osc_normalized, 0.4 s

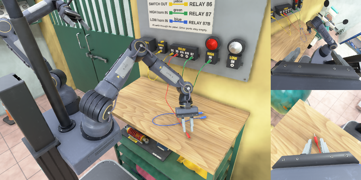R 411 -432 45, -34 -31 -89, -68 73 0, 28. L 296 175 566, 3 -82 -58, -85 -32 42, 110. Base. Camera -221 -779 783, 56 63 -54, 68 -72 -13

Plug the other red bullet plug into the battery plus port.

[-0.024, -0.027, -0.161, 0.013, 0.000, -0.020, 0.49, 0.000, 0.000, 0.000, 0.000, 0.000, 0.000, -1.00, 0.000, 0.000, 0.000]
